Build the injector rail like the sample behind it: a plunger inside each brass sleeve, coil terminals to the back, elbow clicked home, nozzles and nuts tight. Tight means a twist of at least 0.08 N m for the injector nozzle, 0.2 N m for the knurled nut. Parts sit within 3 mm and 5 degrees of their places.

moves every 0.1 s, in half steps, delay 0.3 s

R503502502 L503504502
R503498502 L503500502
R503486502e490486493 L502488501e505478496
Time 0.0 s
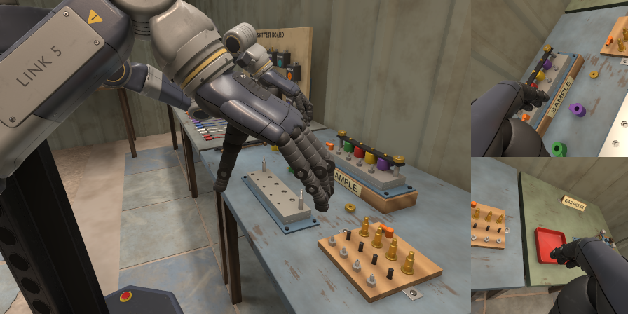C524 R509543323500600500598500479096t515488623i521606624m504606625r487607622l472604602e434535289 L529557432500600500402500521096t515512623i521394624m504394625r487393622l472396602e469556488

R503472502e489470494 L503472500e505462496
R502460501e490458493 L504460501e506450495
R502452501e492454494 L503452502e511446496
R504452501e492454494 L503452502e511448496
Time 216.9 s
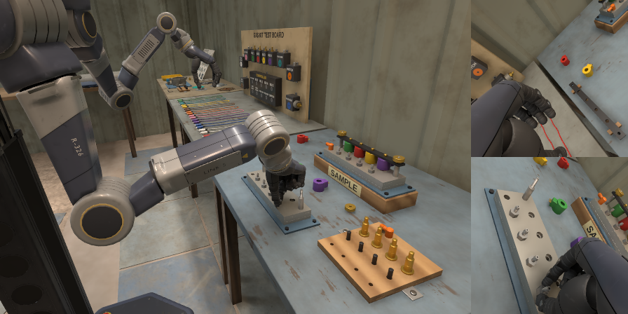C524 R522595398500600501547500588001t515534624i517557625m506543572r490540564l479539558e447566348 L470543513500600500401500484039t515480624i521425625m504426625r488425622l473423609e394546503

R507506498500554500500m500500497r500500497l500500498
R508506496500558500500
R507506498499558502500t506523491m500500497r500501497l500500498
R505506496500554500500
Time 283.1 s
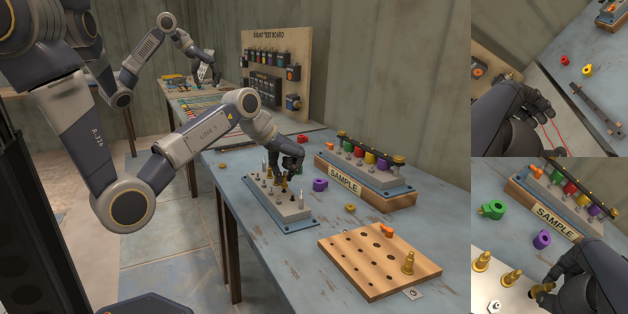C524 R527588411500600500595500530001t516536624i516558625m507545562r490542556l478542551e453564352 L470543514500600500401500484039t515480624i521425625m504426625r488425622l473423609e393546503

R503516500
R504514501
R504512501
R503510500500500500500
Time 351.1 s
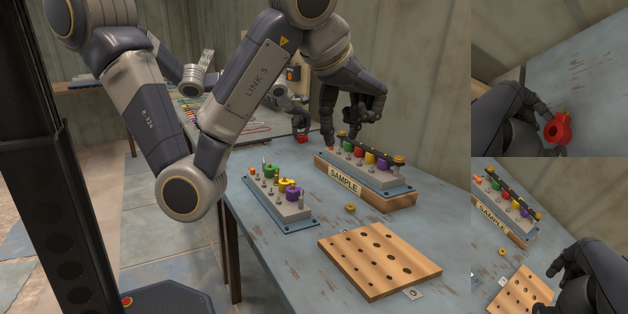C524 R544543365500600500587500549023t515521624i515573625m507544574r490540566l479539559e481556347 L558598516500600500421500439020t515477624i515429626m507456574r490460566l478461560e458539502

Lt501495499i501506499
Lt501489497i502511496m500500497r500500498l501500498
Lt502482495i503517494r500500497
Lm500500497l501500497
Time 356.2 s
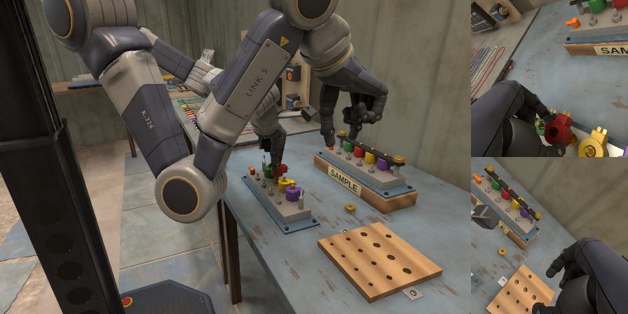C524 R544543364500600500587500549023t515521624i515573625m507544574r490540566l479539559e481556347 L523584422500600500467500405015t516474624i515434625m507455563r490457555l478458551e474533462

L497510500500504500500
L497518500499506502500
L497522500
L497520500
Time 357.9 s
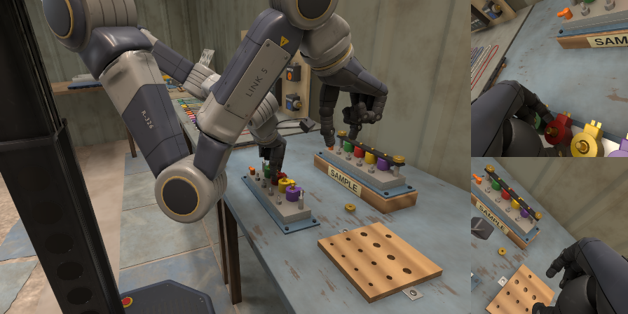C524 R544543364500600500587500549023t515521624i515573625m507544574r490540566l479539559e481556347 L523589421499600500465500406020t516478624i515431625m507455563r490457555l478458551e473535462

L499496502m500502507r500501505l501502505
L498484503m500501507r500501504l501501503
L494466518500496497500i500499500m499500506r500501507l501502506e511488523
L487448540500490497500e511486543
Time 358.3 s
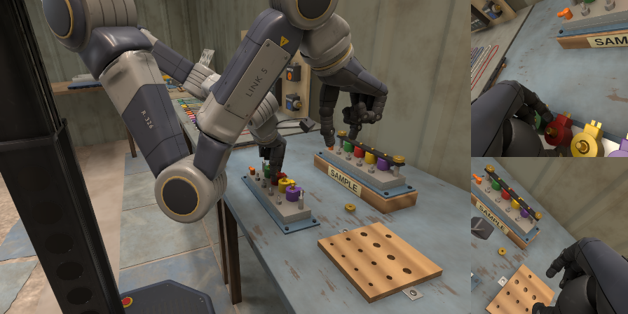C524 R544543364500600500587500549023t515521624i515573625m507544574r490540566l479539559e481556347 L523589422499600500465500406022t515479624i515428625m507456568r490458558l478459552e473535462

L483448567500484500500r500501505l500501504e517470567
L476468589499480502500m500500501r500500502e523446594
L471486610500476503500m500500501e515440608
L466496624502472501500e497450612
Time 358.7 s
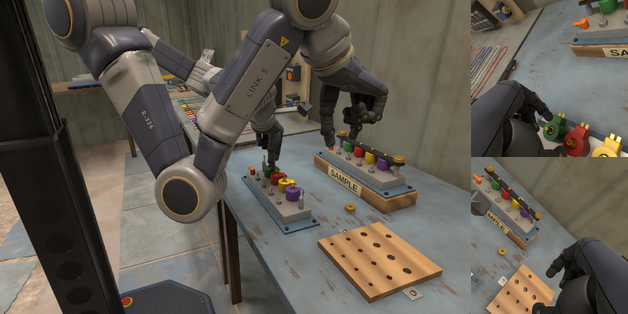C524 R544543364500600500587500549023t515521624i515573625m507544574r490540566l479539559e481556347 L521579430501600500471500404023t515479624i515427625m506457573r490460565l479461558e475532471

L465500628500470500500e485450611
L467502629499470502500e479438606
L467502629500468503500e475424598
L464502630502468501500e463434590
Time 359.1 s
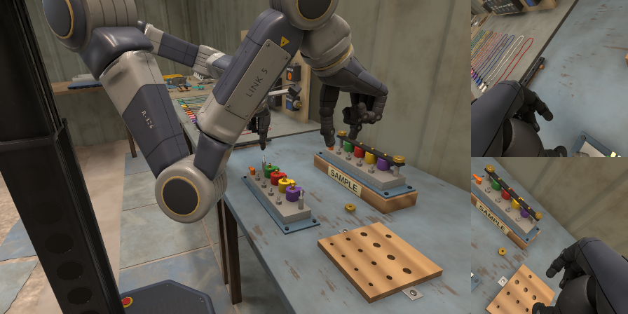C524 R544543365500600500587500549023t515521624i515573625m507544574r490540566l479539559e481556347 L515577455501600499491500400023t515479624i515427625m506457574r490460566l478461559e475521495

L465506628502470501500e444466586
L466518627502470501500e434490576
L468534621500472500500e435502561
L473552604500476500500e445512544
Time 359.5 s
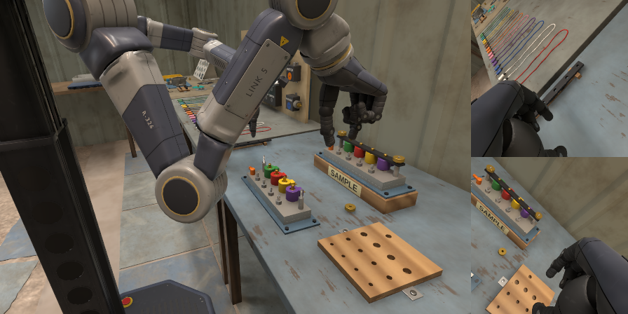C524 R544543365500600500587500549023t515521624i515573625m507544574r490540566l479539559e481556347 L507578484500600500514500401023t515479624i515427625m506457574r490460566l478461559e466509515

L479556579502482501500e461518526
L487544545502488501500e480514510
L493526520
L498512506
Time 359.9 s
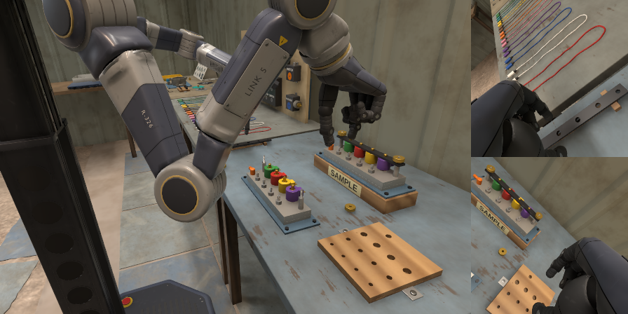C524 R544543365500600500587500549023t515521624i515573625m507544574r490540566l479539559e481556347 L501587507500600499532500405023t515479624i515427625m506457574r490460566l478461559e454512526

hold
hold
hold
hold
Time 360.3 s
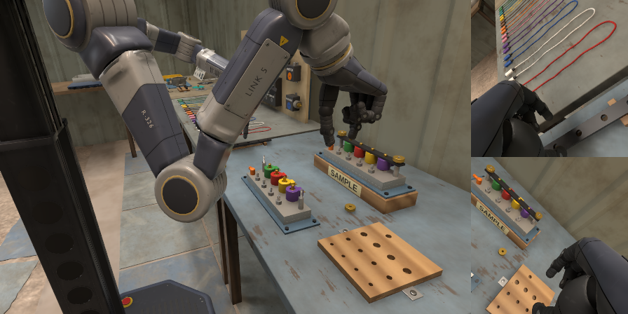C524 R544543365500600500587500549023t515521624i515573625m507544574r490540566l479539559e481556347 L501591509500600500534500406023t515479624i515427625m506457574r490460566l478461559e452513526

hold
L499500494
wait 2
L498500499
hold
L498504499t500498500i500502500
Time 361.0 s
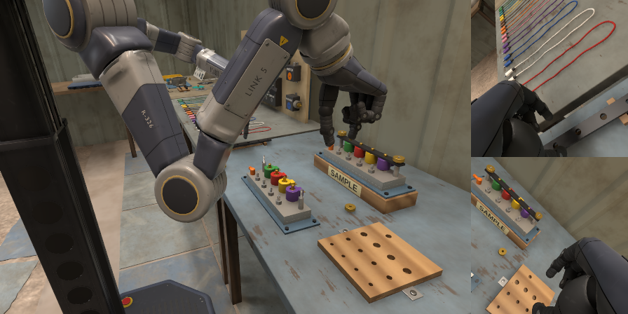C524 R544543365500600500587500549023t515521624i515573625m507544574r490540566l479539559e481556347 L501591509500600500534500406023t515479624i515427625m506457574r490460566l478461559e453513526

L498514496t500490498i501510498m500500499r500500499l501500499
L499522494t500497500i500503500m500500501r500500501l501500500
L499528494t500488498i501512498m500500498r500500499l500499499
L500530497t499504501i499497501m500500501r500500501l500500501
L498528499
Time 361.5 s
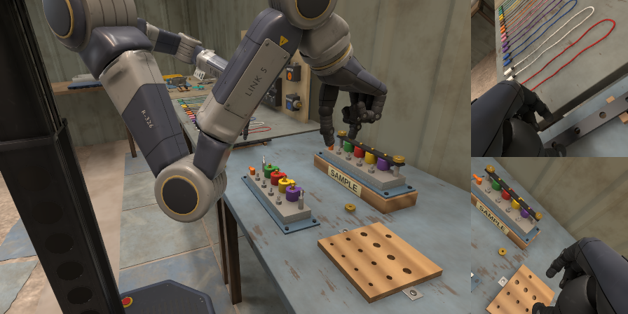C524 R544543365500600500587500549023t515521624i515573625m507544574r490540566l479539559e481556347 L501593509500600500534500406014t515473623i516433625m506457573r490460565l479461559e453515525

L498524499
L498518499
L498514499
hold
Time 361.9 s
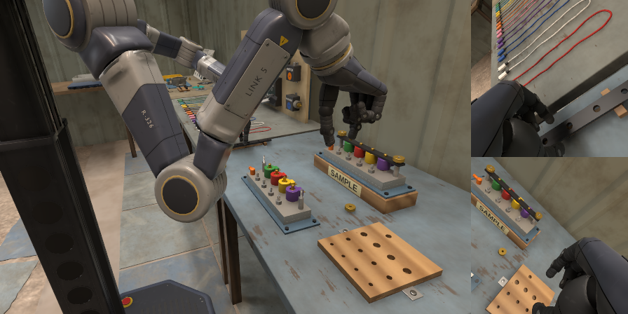C524 R544543365500600500587500549023t515521624i515573625m507544574r490540566l479539559e481556347 L501599508500600500534500406018t514476624i515430625m506457574r490460566l479461560e453518523

hold
hold
Lt501494500i500505500
hold
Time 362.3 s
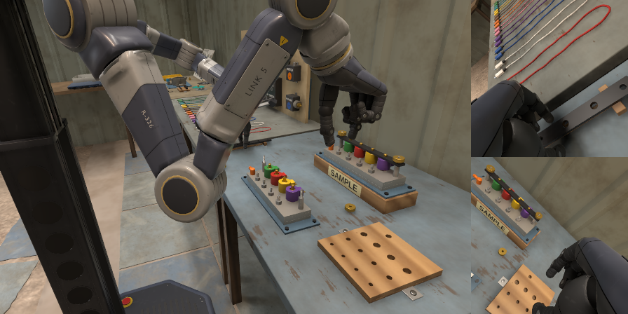C524 R544543365500600500587500549023t515521624i515573625m507544574r490540566l479539559e481556347 L501601508500600500534500406019t514477624i515430626m506457574r490460566l479461560e453519523

Li500506500
Lt500496500i500506500
Lt500496500i500506500
Li501506500
Lt500499500i500504499
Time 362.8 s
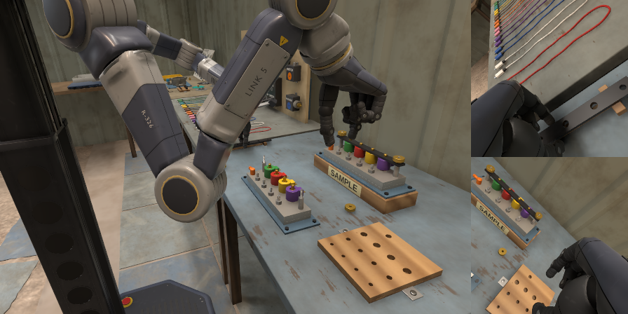C524 R544543365500600500587500549023t515521624i515573625m507544574r490540566l479539559e481556347 L501601508500600500534500406010t515471624i515436626m506457574r490460566l479461560e453519523

Lt501491497i502511496m500500498r500500498l500500499
Lt502482494i503519493m500500497r500500497l501500497
Lt502477492i504522491
L498496499m500500497r500500497
L498484499t502477492i503522491m500500497r500500497l501500497e502482507
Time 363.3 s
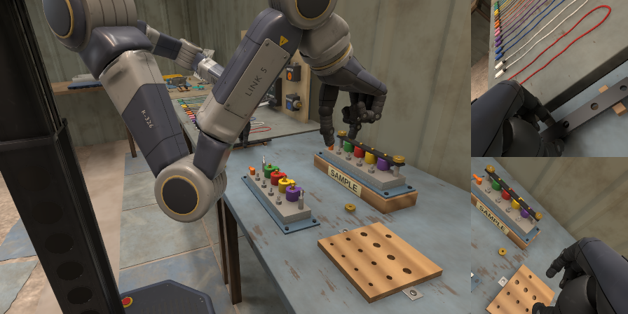C524 R544543365500600500587500549023t515521624i515573625m507544574r490540566l479539559e481556347 L501601508500600500534500406007t515470624i516439625m506457573r490460565l479461559e453519523

L500462493500502500500m500500497e503472510
L504436481500508500500m500500497r500500497e503462512
L508418459500520500500m500500497r500500497l500500498e514458505
L516416427500536500500e532454491
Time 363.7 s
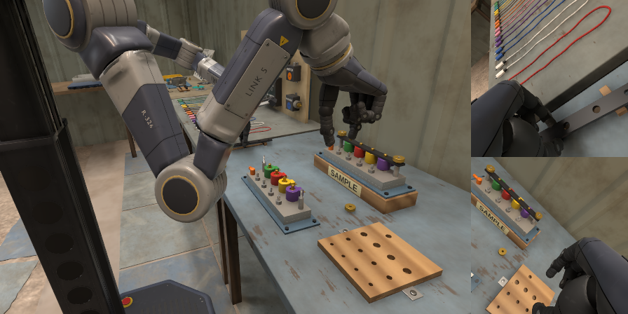C524 R544543365500600500587500549023t515521624i515573625m507544574r490540566l479539559e481556347 L501598508500600500533500406006t514469624i515440625m506457570r490460562l479461556e453516524

L525430399500548500500m500500497r499499497l500499498e547462473
L532456379500558500500e560474452
L533480371501562498500t504477492m500500497l500499499e564482440
L533494368500564500500e563486432
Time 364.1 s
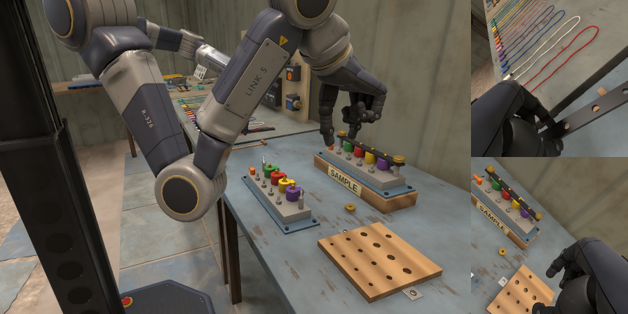C524 R544543365500600500587500549023t515521624i515573625m507544574r490540566l479539559e481556347 L504581497500600500514500401006t515469624i515440625m506456567r491460559l479461553e459508522

L533500368500564500500m500499498r500499499l500499499e556492427
L533500371500564500500e550490425
L532500369498564499500e543488428
L532500369498564499500e537486430
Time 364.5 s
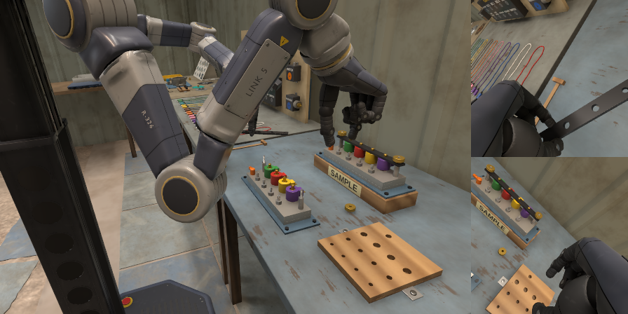C524 R544543365500600500587500549023t515521624i515573625m507544574r490540566l479539559e481556347 L512577469500600500467500405006t515469624i516440625m506456564r490459557l479460552e473505508

L533500371498562499500r500498499l500499500e532488427
L533500375498560499500e524492433
L530500388498556499500e518490441
L523500415498544499500
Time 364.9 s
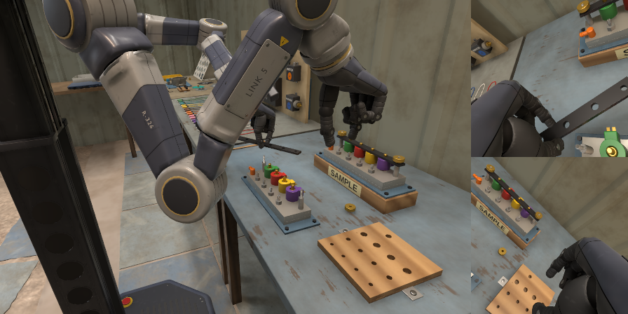C524 R544543365500600500587500549023t515521624i515573625m507544574r490540566l479539559e481556347 L519577440499600501427500432006t516469624i516440625m506455563r490458556l478459551e482503491

L513504445498528499500
L506512475498512499500
L502514494498504499500
L499508502
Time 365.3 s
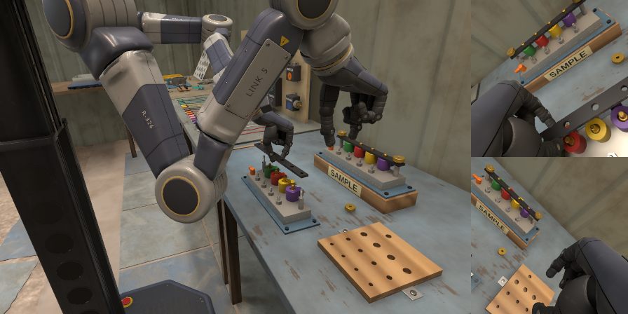C524 R544543364500600500587500549023t515521624i515573625m507544574r490540566l479539559e481556347 L525577418500600501407500463006t516469624i516440625m506455563r490457556l478458551e484502481

hold
hold
hold
hold
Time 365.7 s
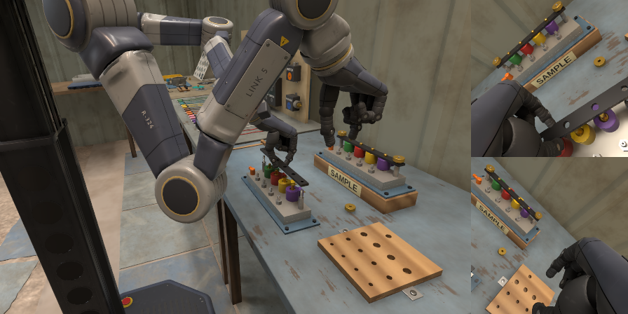C524 R544543364500600500587500549023t515521624i515573625m507544574r490540566l479539559e481556347 L526579416500600500406500466006t516469624i516440625m506455563r490457556l478458551e484504480

hold
L498502503
hold
L497500500
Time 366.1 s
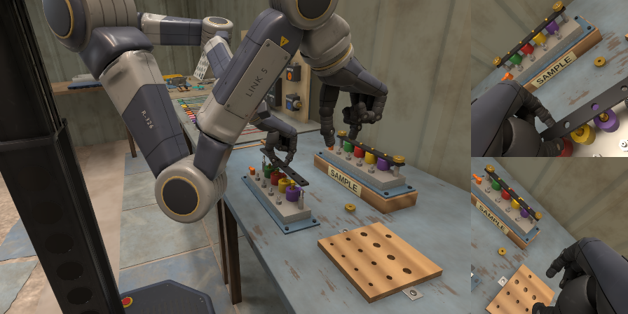C524 R544543364500600500587500549023t515521624i515573625m507544574r490540566l479539559e481556347 L526579416500600500406500466006t516469624i516440625m506455563r490457556l478458551e484504480

hold
Ll501502502
hold
hold
Ll501501501
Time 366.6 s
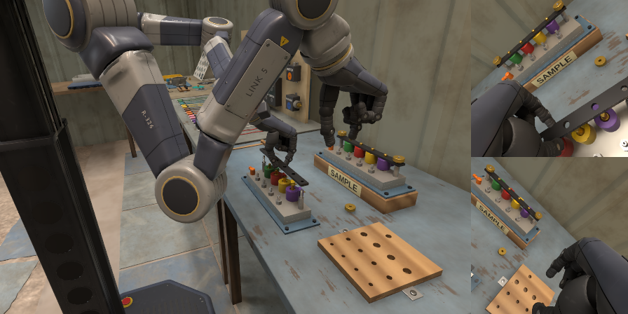C524 R544543364500600500587500549023t515521624i515573625m507544574r490540566l479539559e481556347 L526579417500600500406500466006t516469624i516440625m506455563r490457556l479460552e484504480

Ll501501501
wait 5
L498506499502500501500
L497512498503498500500
L496514499
L497510500
hold
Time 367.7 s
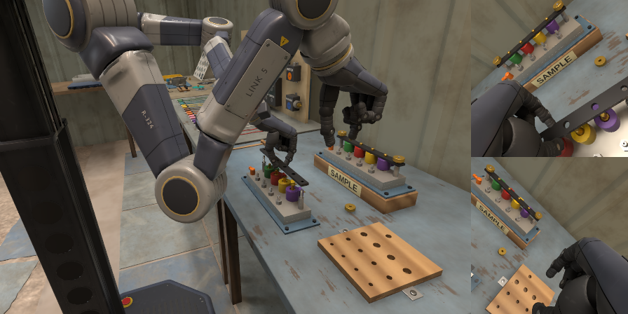C524 R544543364500600500587500549023t515521624i515573625m507544574r490540566l479539559e481556347 L526580417500600501406500466006t516469624i516440625m506455563r490457556l479461553e484505479

L498502499
hold
hold
L498502499
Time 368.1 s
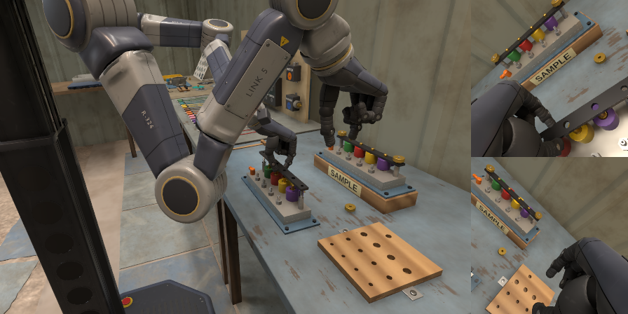C524 R544543364500600500587500549023t515521624i515573625m507544574r490540566l479539559e481556347 L526582417500600501406500465006t516469624i516440625m506455563r490457556l479461553e484506479

L498506499502502501500
L497508500
L497510500e501494498
hold
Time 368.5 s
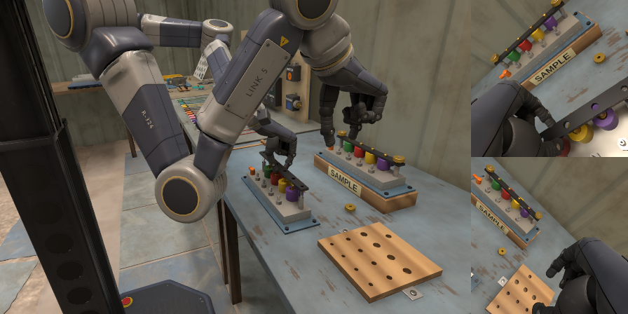C524 R544543364500600500587500549023t515521624i515573625m507544574r490540566l479539559e481556347 L526583416500600501406500465006t516469624i516440625m506455563r490457556l479461553e484506478

hold
hold
L499502502
L499506502
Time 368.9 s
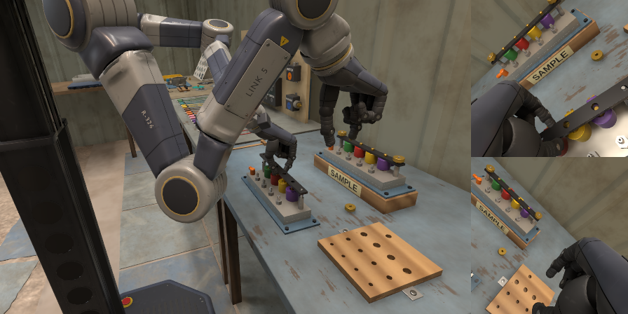C524 R544543364500600500587500549023t515521624i515573625m507544574r490540566l479539559e481556347 L525584416499600502406500466006t516469624i516440625m506455563r490457556l479461553e484506478

L499510502
L497510500
L497510500
L498510499
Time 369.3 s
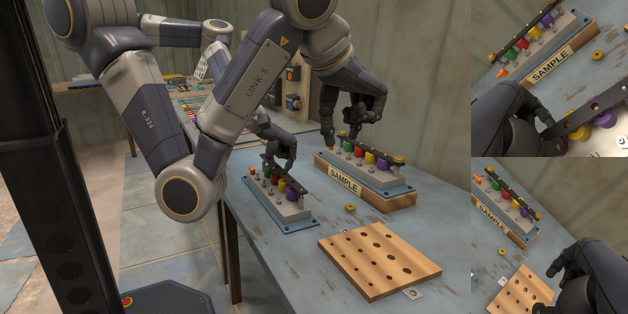C524 R544543364500600500587500549023t515521624i515573625m507544574r490540566l479539559e481556347 L526585417499600502406500466006t516469624i516440625m506455563r490457556l479461553e484506478

L498510499
L497506500
L497504500
hold
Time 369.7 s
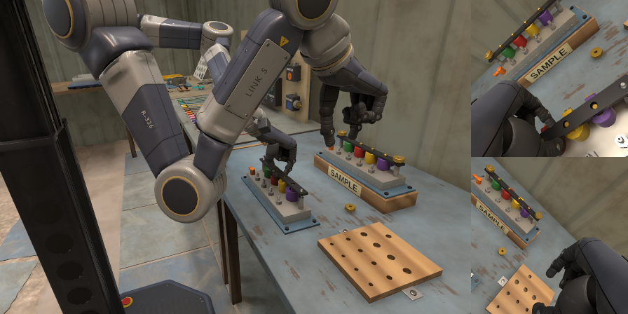C524 R544543364500600500587500549023t515521624i515573625m507544574r490540566l479539559e481556347 L526587416499600502406500466006t516469624i516440625m506455563r490457556l479461553e484508477

hold
hold
Lt501488497i502511497l500501501
Lt501500500i500501500l500500501
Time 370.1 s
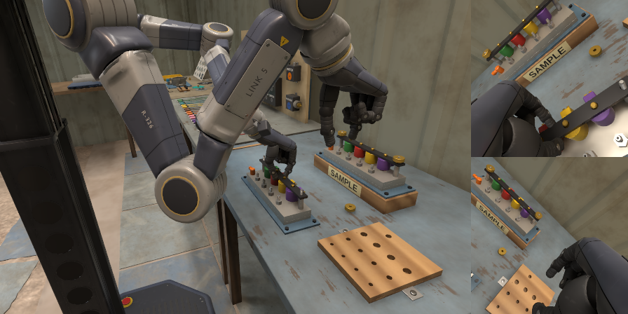C524 R544543364500600500587500549023t515521624i515573625m507544574r490540566l479539559e481556347 L525588417499600502406500466006t516469624i516440625m506455563r490457556l479461553e484508477

L497488500t500502500i500499500l500499500
L497472500t500503500i499498500l500499500
L500448500t500503499i500497499e504466515
L497436500t499506500i499492500m500500502r500501502l500500502e505458514
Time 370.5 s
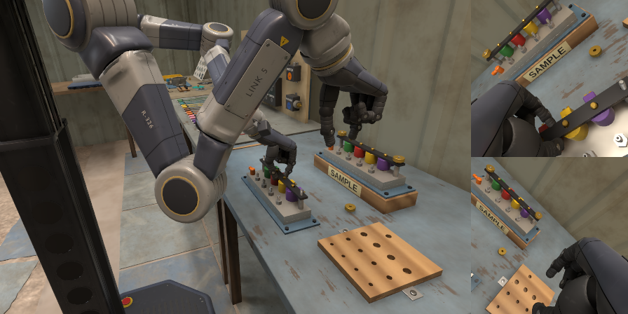C524 R544543364500600500587500549023t515521624i515573625m507544574r490540566l479539559e481556347 L525588417499600502406500466008t516470625i516439626m506455563r490457556l479461554e484508478

L498446499m500501507r500502506l500500503e504462508
L498466499t499503500m500500506r500502504e501476508
L497484500m500500503r500502506l500500503
L497496500m500502504r500500503l501500502
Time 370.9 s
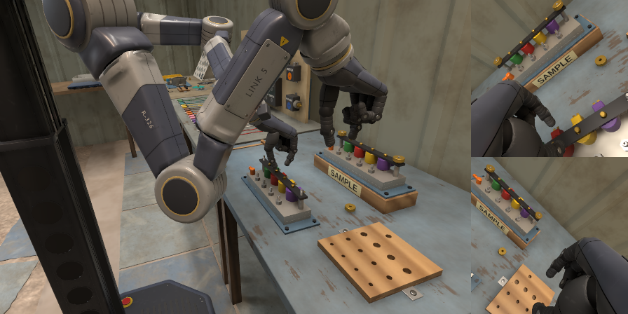C524 R544543364500600500587500549023t515521624i515573625m507544574r490540566l479539559e481556347 L526576417500600502406500466015t515475624i515434625m506455564r490457557l478461554e485501480

Lm500501504r500499503
Lm500501504r500500502l501500502
Lm500498503
Lt500504501i500494501m500499506
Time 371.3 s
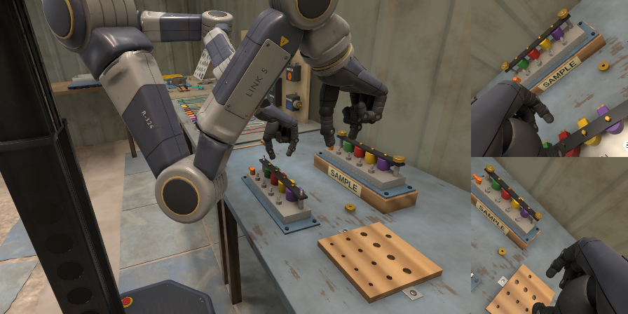C524 R544543364500600500587500549023t515521624i515573625m507544574r490540566l479539559e481556347 L526573417499600502406500466017t515476624i515430626m506457570r490459563l478461558e485500480

Lt500515502i502483501m499497520r500500501
Lt500527501i505473500m498478542r500500501
Lt500531499i507474499m497451547
Lt500523497i506482498m501441531r500501501
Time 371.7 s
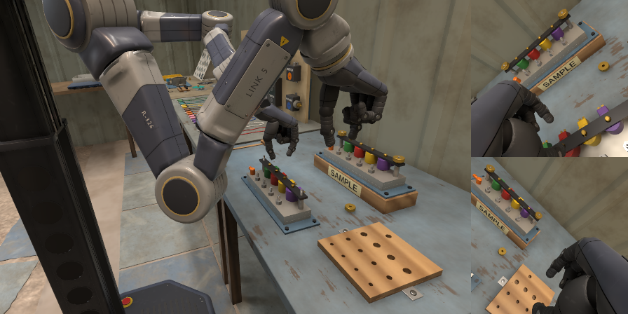C524 R544543364500600500587500549023t515521624i515573625m507544574r490540566l479539559e481556347 L526573416499600502406500466021t515478625i515427626m506457576r490459565l479461559e485500480

Li505490498m502456511
Lm502479500
hold
L496498502t500496501i500504500m500504499
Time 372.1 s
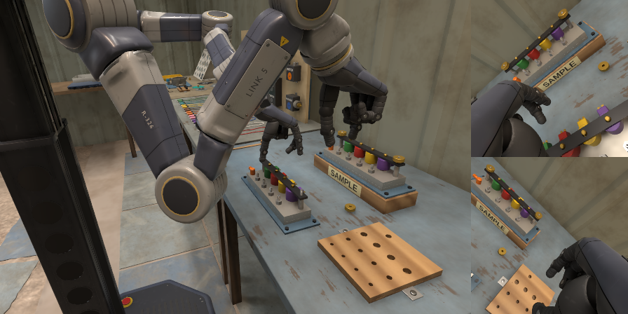C524 R544543364500600500587500549023t515521624i515573625m507544574r490540566l479539559e481556347 L526573417499600502406500466093t515510624i522398625m505406626r490460566l479461560e485500480

L487490515t500489502i500512501m500511500
L472482531t500487501i500513500m500512500
L449486559498502499500t500487500i500512500m500513500e483480570
L425498584t500490500i500511500m500512500e472482591
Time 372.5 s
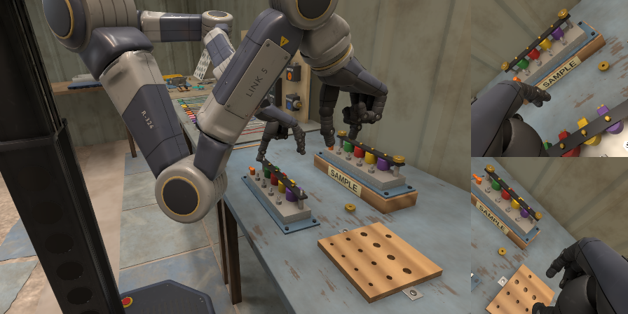C524 R544543364500600500587500549023t515521624i515573625m507544574r490540566l479539559e481556347 L525572417499600502406500466096t515510624i524398625m506397625r490460566l479461560e485499482

L411520601499502502500t500489500i500513500m500512500e460494602
L406538607499502502500t500486500i500512500m500512500e448502604
L404554610i500511500m500512500e438510601
L403564607500502500500t500490500i500505500m500505500e432510592
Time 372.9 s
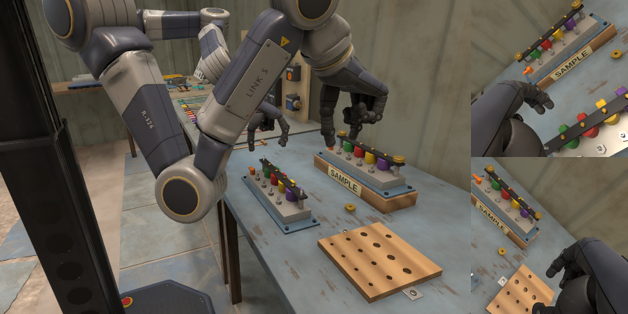C524 R544543364500600500587500549023t515521624i515573625m507544574r490540566l479539559e481556347 L513571431500600501406501467066t515495624i524414625m506413625r490460566l479461560e479497499

L413568595500504500500t500498500i500504500m500505500e431512580
L426564580t500498500e438512561
L451552553t500498500i500502500e459508539
L473536527500500500500t501487498i499507499m500506499r500499498l500500498e481504516
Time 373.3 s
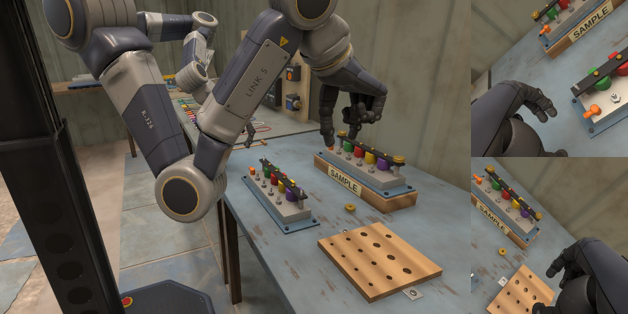C524 R544543365500600500587500549023t515521624i515573625m507544574r490540566l479539559e481556347 L492582455500600500405500469041t515481625i524426625m506425625r490460566l479461560e464500519

L490520510t500496500i500502500m500502500r499500500l500501500e494500505
Lt500501500i500499500m501500500l500500501e496498505
Lr500500501l500500501
Lt500503500m500498500
